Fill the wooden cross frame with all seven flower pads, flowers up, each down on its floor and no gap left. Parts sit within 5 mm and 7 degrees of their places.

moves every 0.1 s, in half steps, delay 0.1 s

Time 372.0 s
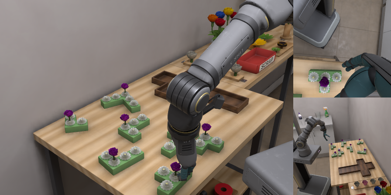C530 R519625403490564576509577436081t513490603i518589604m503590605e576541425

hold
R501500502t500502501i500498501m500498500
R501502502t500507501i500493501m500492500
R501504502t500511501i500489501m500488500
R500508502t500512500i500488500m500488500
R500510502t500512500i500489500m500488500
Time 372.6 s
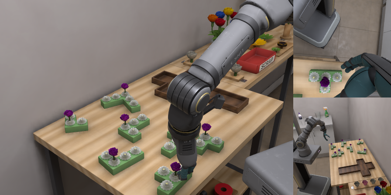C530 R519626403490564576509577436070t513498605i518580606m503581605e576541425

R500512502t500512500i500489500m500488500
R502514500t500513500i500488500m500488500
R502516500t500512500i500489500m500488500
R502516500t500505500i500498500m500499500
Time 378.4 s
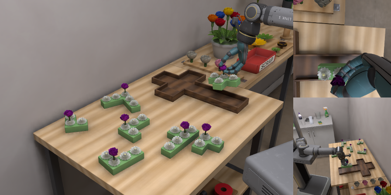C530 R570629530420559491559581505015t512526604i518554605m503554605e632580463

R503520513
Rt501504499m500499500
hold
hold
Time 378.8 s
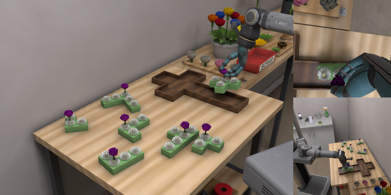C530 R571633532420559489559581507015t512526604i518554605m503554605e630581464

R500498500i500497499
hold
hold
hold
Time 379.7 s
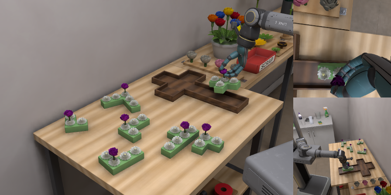C530 R571633532420559490559581508016t513526605i518554605m503554605e631581463

hold
R501500496500502508500
R499502494503508515500
R500506490503512523500
R500508490505512524500
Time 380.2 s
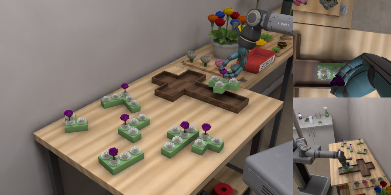C530 R571633532416554493554584506016t513526605i518554605m503554605e635582462

R500508492504510519500
R501506494503506513500
R501504496500504508500
R500502498
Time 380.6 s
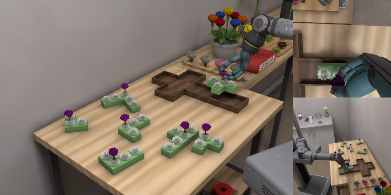C530 R571634531411546497546588506016t513526605i518554605m503554605e640584460

hold
R500500500500500500500
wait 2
R500502500
R500506500
R500510500
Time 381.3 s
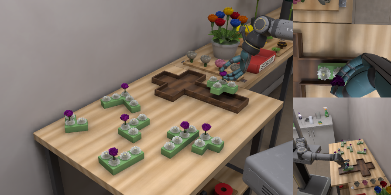C530 R571635530411546497546589505016t513526605i518554605m503554605e640584460

R500512500
R500512500
R500512500
R500512500
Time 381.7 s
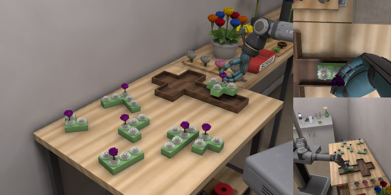C530 R571637530411546497546589505016t513526605i518554605m503554605e640585460

hold
hold
R500502500
hold
hold
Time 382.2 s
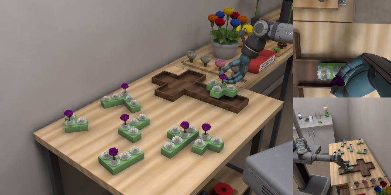C530 R571638530411546497546589505016t513526605i518554605m503554605e640586460

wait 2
R500504502
R500508502
R500512502
R500514500
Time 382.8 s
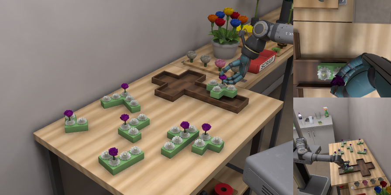C530 R571639531411546497546589505016t513526605i518554605m503554605e640586461

R500516500
R500516500
R500516500
R502514500
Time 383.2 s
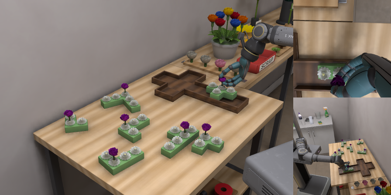C530 R571641531411546497546589505016t513526605i518554605m503554605e640587461

R502510500
hold
hold
hold
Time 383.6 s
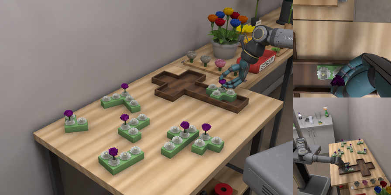C530 R571643531411546497546589505016t512526605i518554605m503554605e640588461

Rt500503499
R500498500499500498500t500501500i500499500m500499500
R498498500499500487500t500499500i500501500m500501500
R494496499500500473500t500499500i500502500m500502500
R492494500501500463500t500498500i500502500m500503500
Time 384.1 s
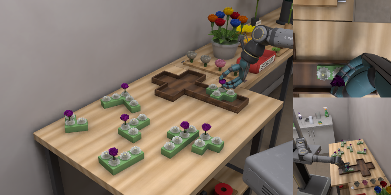C530 R571643531413549497548587505017t512524605i518555605m503554605e638586461

R492494500501500461500t500498500i500503500m500503500
R498496501501500471500t501493500i500506500m500505500
R506498499t501494500i500505500
R510498500t501496500i500503500
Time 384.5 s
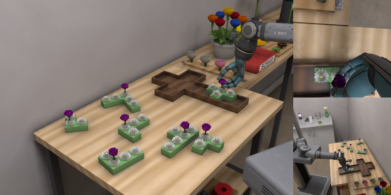C530 R570643531423564497564577505026t512520605i518559605m503558605e632582463

Rm500502500
hold
hold
hold
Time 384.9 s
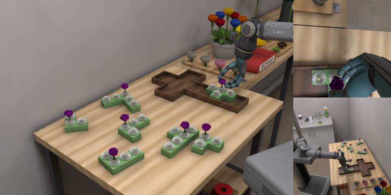C530 R571643531424565497565576505031t513518605i518561605m503561605e633581463

R506494499
R515486499
R521474491500496500500
R520464476500490500500
R506458448500482500500
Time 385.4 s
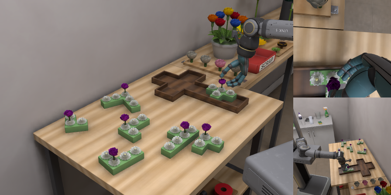C530 R574640530424565496565576507031t513518605i518561605m503561605e635580462

R488458421500474500500
R468470394498464500500
R454482374498458501500e537480476
R444494363496454501500e529486480
